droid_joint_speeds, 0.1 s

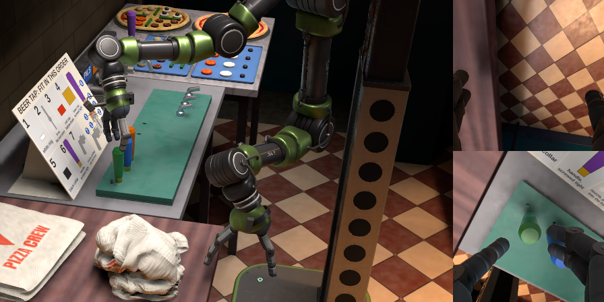R joints -36 46 50 40 -97 91, 557 208 128, 0 0 -100, 64 -77 0, 43, tips 0 -31 146, 12 29 147, -12 29 147. L joints 60 -13 115 -36 -110 -66, 183 517 27, 10 17 -98, -100 -1 -10, 126, tips 0 75 145, 12 -74 147, -12 -74 147. Torso joints 672. Base. Camera 107 1697 994, 9 -86 -50, -99 -14 6

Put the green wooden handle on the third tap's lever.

[0.03, 0.11, -0.41, 0.05, 0.10, -0.23, 0.66, 0.000, 0.000, 0.000, 0.000, 0.000, 0.000, 0.000, 0.000, 0.000, 0.00, 0.00, -0.01, 0.00, 0.00, 0.00, 0.00, 0.000, 0.000, 0.000, 0.000, 0.000, 0.000, 0.000, 0.000, 0.000, 0.000, 0.000, 0.000, 0.00]
